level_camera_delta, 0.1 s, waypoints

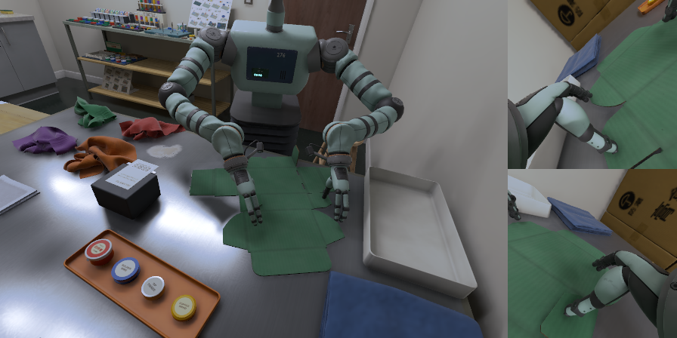R 36 484 476, 33 94 -11, 13 -16 -98, 81, tips 19 -7 104, 18 89 104, 3 90 105. L 252 491 504, -7 99 -15, -12 14 98, 81, tips 13 11 102, 18 -89 104, 3 -90 106. Base. Camera 509, 4 59 80, 100 -7 0

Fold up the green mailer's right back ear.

R500515499498500500499t488494497i500500500m500500500 L498513498496500501493t509496501m501500500 B500500501
